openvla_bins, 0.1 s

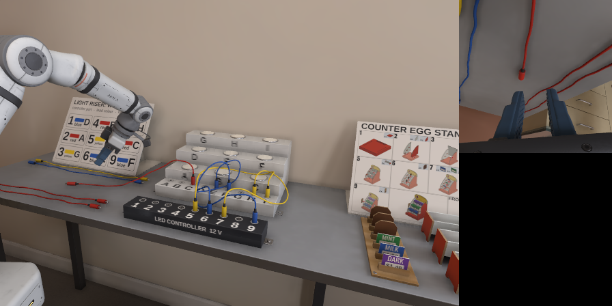R -436 21 987, -66 72 21, 23 46 -86, 24. Base. Camera 427, 3 -96 -29

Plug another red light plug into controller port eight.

111 134 134 117 135 146 57 128 128 128
